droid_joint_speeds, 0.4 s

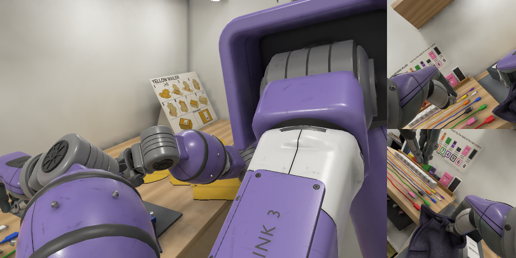R joints 65 0 -63 101 -11 -80 52, 514 146 865, 33 8 -94, 91 25 34, 0, tips 17 42 125, 21 58 126, 3 56 126, -13 49 121. L joints 17 60 6 136 17 -52 48, 500 300 955, 53 0 -85, -85 0 -53, 0, tips 15 -41 123, 21 -51 125, 4 -49 125, -12 -51 122. Torso joints 398. Base. Camera 26 532 1214, 48 -83 -28, -86 -50 0

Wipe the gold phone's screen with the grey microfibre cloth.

[-0.07, 0.03, -0.05, -0.23, -0.09, 0.27, 0.11, 1.00, 0.000, 0.000, 0.000, 0.000, 0.000, 0.000, 0.000, 0.000, 0.000, 0.000, 0.000, 0.000, 0.00, 0.00, 0.00, 0.00, 0.00, 0.00, 0.00, 1.00, 0.000, 0.000, 0.000, 0.000, 0.000, 0.000, 0.000, 0.000, 0.000, 0.000, 0.000, 0.000, -0.001, 0.000, 0.000, 0.000]
